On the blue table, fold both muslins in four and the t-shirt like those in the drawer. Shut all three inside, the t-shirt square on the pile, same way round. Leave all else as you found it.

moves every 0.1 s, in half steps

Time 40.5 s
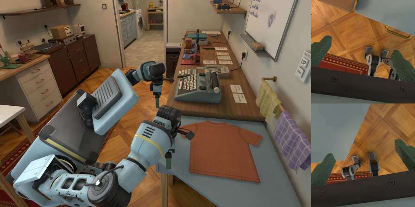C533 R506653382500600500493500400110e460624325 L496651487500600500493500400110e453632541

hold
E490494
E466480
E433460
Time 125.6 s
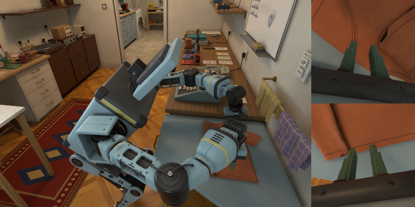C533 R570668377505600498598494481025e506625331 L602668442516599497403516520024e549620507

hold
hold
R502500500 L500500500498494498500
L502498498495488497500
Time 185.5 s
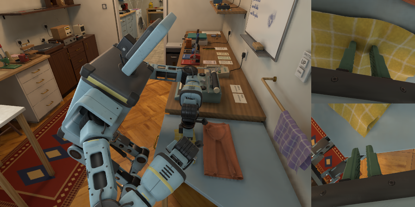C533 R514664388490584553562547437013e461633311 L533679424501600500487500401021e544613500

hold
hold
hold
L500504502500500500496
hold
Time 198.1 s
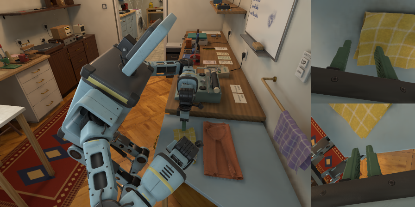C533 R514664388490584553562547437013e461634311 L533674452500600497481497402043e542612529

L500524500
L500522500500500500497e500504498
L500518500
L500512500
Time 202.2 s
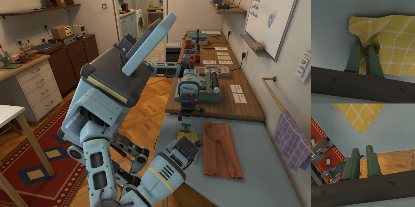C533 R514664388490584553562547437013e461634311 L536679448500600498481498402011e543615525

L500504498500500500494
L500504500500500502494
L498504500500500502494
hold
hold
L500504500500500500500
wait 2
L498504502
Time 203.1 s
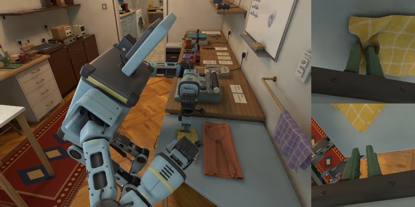C533 R514664388490584553562547437013e461634311 L536679448500600497481497402011e543615525

L499504504502500500510
L500504508504500499506
L498504511
L498504513504500499500
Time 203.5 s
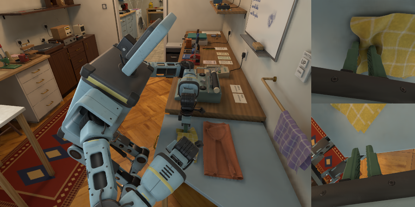C533 R514664388490584553562547437013e461634311 L535679449500600499481499402017e543614526

L499504514
L501504516
L499504516504500501500
L499504514
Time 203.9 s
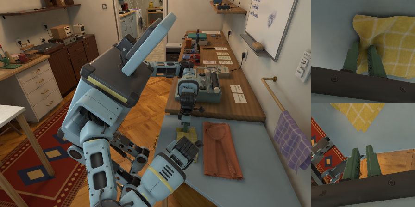C533 R514664388490584553562547437013e461634311 L535679452501600500481501402017e542614528

L499504514504500499507
L499504516
L499504516
L498504513
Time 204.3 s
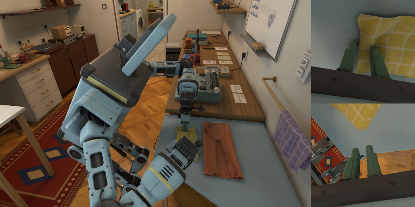C533 R514664388490584553562547437013e461634311 L535678455501600502481502402025e542614530

L498504513504500499500
L500504510
L500504508
hold
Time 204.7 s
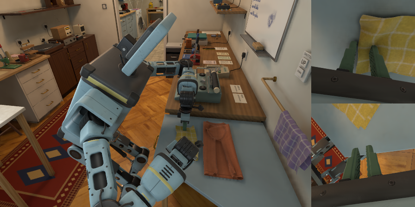C533 R514664388490584553562547437013e461634311 L535678457501600503481503402025e542614531

hold
hold
L500492502500500502500e501488504
L500476502498500502500
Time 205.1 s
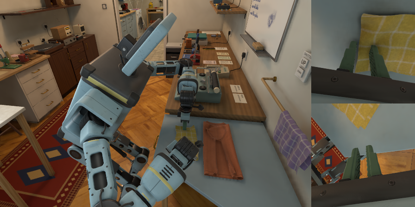C533 R514664388490584553562547437013e461634311 L535677457501600502481502402024e542613531

L500460502494502501500
L501452504490506500500
L505456507486510501500
L511460514484514503500
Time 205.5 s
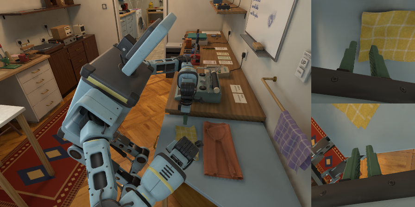C533 R514664388490584553562547437013e461634311 L536667458500600494475494403024e540609537

L513466524484516503500
L515472528486514501500
L515482526490512500500
L510492519492508501500
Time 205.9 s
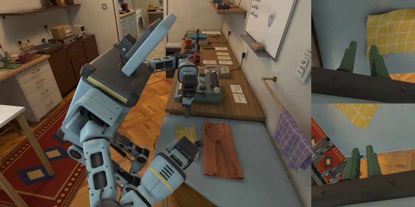C533 R514664388490584553562547437013e461634311 L539662464498599484465484407024e535608548

L504498509496504501500
hold
L502500500500500500500
hold
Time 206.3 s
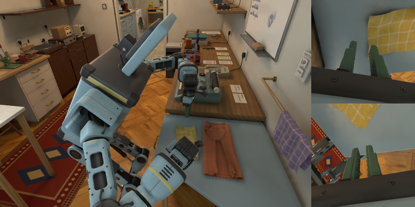C533 R514664388490584553562547437013e461634311 L540662464497598483464483408024e534608550

hold
R500500498502504500500 L499500494498506500500
R499500494504510501508 L497500484498512498500
R499500492507514503500 L497500474497518496500
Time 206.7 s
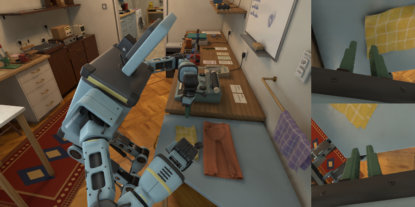C533 R514664387492583555558549435020e459633310 L539662462497598482459482411024e535608549

R496500491509518502500 L498500468495524495510e512496477
R496500491511520502500 L498502466493528493500
R496500489511522502511 L497502464493530493500
R496500489511524502500 L497504462493530493500
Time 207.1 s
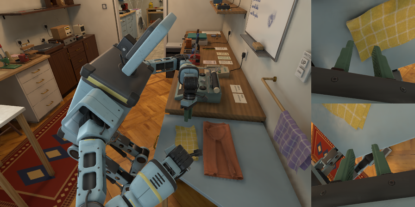C533 R513664385500579562546555430032e451630307 L539662454497597478439481423034e537609544

R496500489511522502500 L497504460493530493507
R495502487511522504500 L495504460493530493500
R493502485513524504511 L495504460493530493500
R493502487513524502500 L497504460495530493500
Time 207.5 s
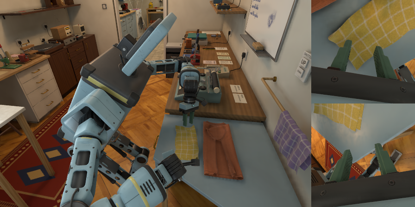C533 R512665382510573568532562428043e441625305 L538663446496596473422481440041e540611538

R493502487511522502500 L497504460495530493507
R493504485511522502500 L497504460493528493500e509504472
R493504485513522504507 L495506460493528493500e509502470
R493504485513520506500 L495506460493530493500
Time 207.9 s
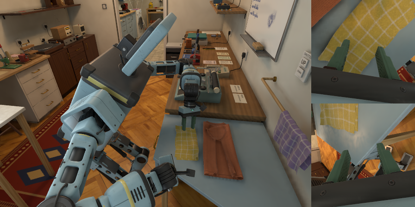C533 R510666379520567571518569430050e433617303 L537664437495595470410483460048e542612531

R491504485516518507500 L495506460495530493500
R489508486518518509500 L494508458494528491500
R489510486520516510500 L494512458494528491500
R489512484520516510500 L494514458494530489500
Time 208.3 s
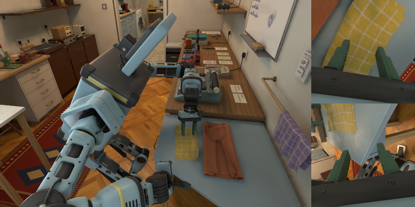C533 R508667376526558577505579439050e428610303 L535666427494594467402488482048e543614523

R489514484520516510500 L494514458494530489500
R487514484520516510500 L494514458494528491500
R487516484518516511500 L494516458494528491500
R489516484516516511500 L495516460494528491500e502504467
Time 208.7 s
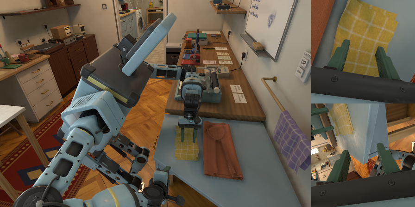C533 R505671372531548582491587452050e425606303 L534670418493593464400495505048e544617515

R489516486516514509500 L495514464494524491500
R490512488513510506500 L495510472497518493500
R492510491509508504500 L496510480497514494500
R497506496505504503500 L498506490497508496500
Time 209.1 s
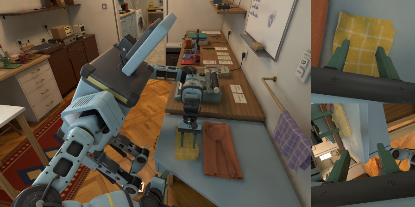C533 R503673370536543583483590461050e424605303 L533672412493593463402500519048e544618509

L500502498
hold
hold
L500502500
L500504500
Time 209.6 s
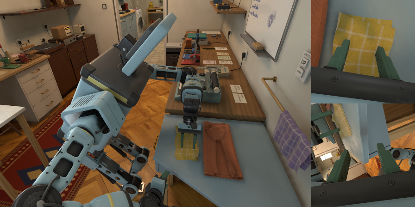C533 R503673370536542583483591461050e425605303 L533673412493592463402500519048e544618509

L500508500
L500512500
L500514500
L500514500
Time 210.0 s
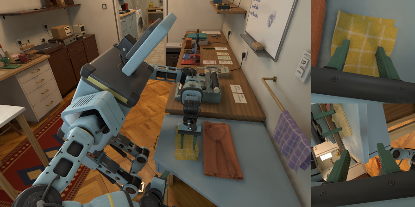C533 R503673370536542583483591461050e425605303 L533675412493592463402500519048e544619509

L500512500
L500512500
L500510500
L500508500
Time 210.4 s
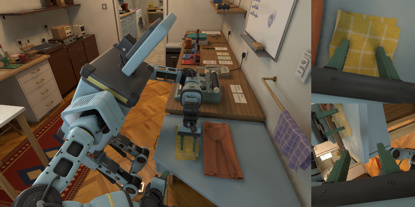C533 R503673370536542583483591461050e425605303 L533678412493592463402500519048e544621509

hold
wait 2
L495502497500502500500
L493502493
L488502490500504500500
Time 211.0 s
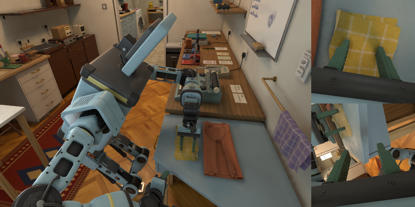C533 R503673370536542583483591461050e425605303 L532678412493592463402500520048e543621508

L485502486500506500500
L483502483500506500500
L483502483500506500500
L483502483500508500500
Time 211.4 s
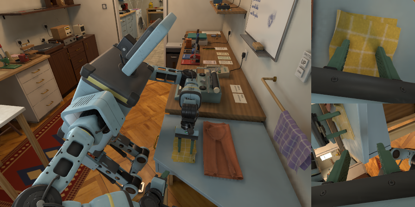C533 R503673370536542583483591461050e425605303 L529678408491592463403500524048e543621505

L483502483500508500500
L482502481500506500500
L482502481500506500500
L482502481500508500500
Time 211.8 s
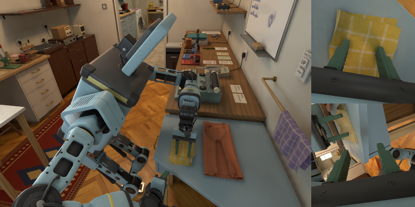C533 R503673370536542583483591461050e425605303 L525678405489593464404500529048e543622500

L485502483500508500500e498496478
L485502483500506500500e498494478
L484502481500506500500
L482502481500506500500
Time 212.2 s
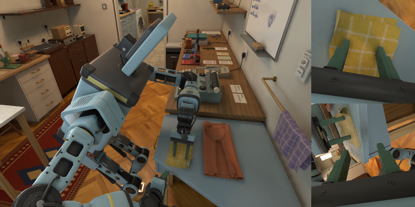C533 R503673370536542583483591461050e425605303 L522678401487593465406500535048e542621496

L482502481500506500500
L484502481500506500500
L484502481498508500500
L482502481498508500500
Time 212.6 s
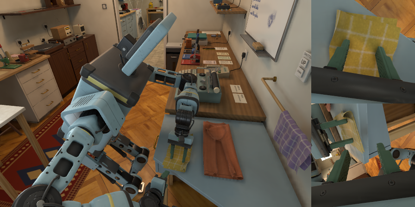C533 R503673370536542583483591461050e425605303 L518678397485593465408500539048e541622491

L482502481500506500500
L484502481500506500500
L484502481500506500500
L486502480500506500500
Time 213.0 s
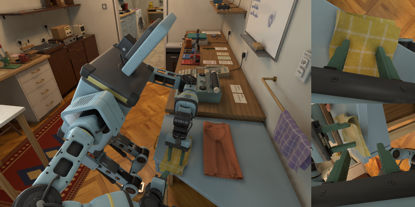C533 R503673370536542583483591461050e425605303 L514678393484593466410500544048e540622486

L486502482500506500500
L489502486
L492502491498502500500
L497502494
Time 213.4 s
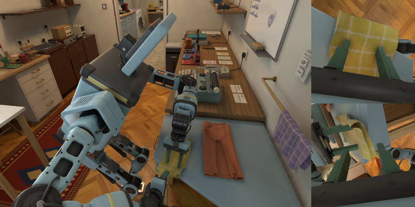C533 R503673370536542583483591461050e425605303 L512678390482593467411500547048e539623483

hold
hold
hold
R498504502
R497510507
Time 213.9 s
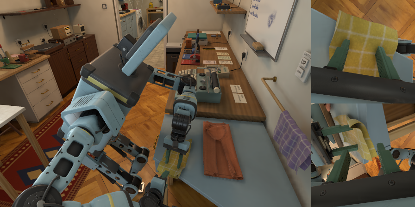C533 R503674370536542583483591461050e425605303 L512678390482592466412500547048e539623483

R496516511
R496520513502500500508
R497520515
R499518516
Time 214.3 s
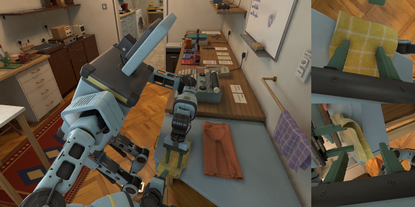C533 R503678373536542584483591462058e425609303 L512678390482592466412500547048e539623483

R501514518
R501510518
R502506520
R504502522
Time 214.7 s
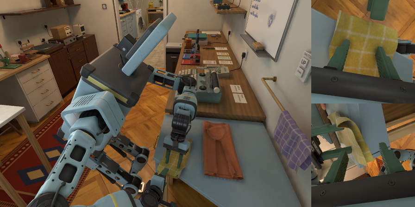C533 R503680378535542584483591462058e427613303 L512678390482592466412500547048e539623483

R508500521
R510500522
R510502522
R512500520500500500503
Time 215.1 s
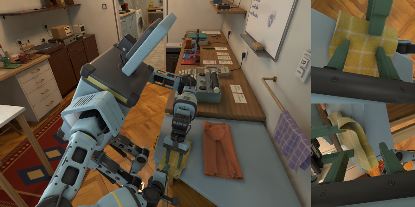C533 R505680382535542584483591462058e428617304 L512678390482592466412500547048e539623483

R510500519
R507500513
R503500507
hold
